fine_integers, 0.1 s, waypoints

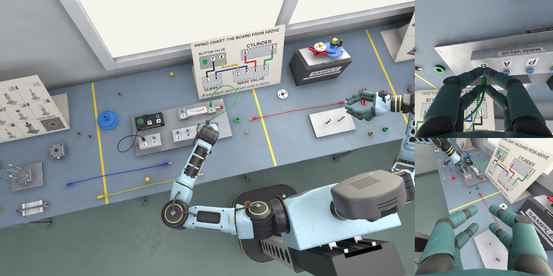R 401 -236 290, 37 74 -56, 89 -45 -1, 18, tips 19 -17 131, 19 17 131, -19 17 131, -19 -17 131. L 494 306 88, 42 -11 -90, 18 98 -3, 0, tips 19 5 131, 19 -6 131, -19 -8 131, -19 9 132. Base. Camera 114 402 1302, 27 -7 -96, -22 -97 0
40109,-23613,28993,-20484,-12586,-10877,1775,1857,-1729,13081,1857,1666,13121,-1857,1721,13097,-1857,-1733,13138,49388,30573,8802,2306,26929,-989,0,1858,469,13086,1857,-650,13126,-1857,-798,13150,-1857,852,13157,0,0,0

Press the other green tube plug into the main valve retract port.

40186,-23560,28985,-20534,-12631,-10831,1767,1857,-1732,13079,1857,1670,13116,-1857,1823,13154,-1857,-1732,13143,49393,30609,7344,2299,26980,-986,0,1858,-313,12742,1857,607,12506,-1857,627,12506,-1857,-551,12521,7,-87,1
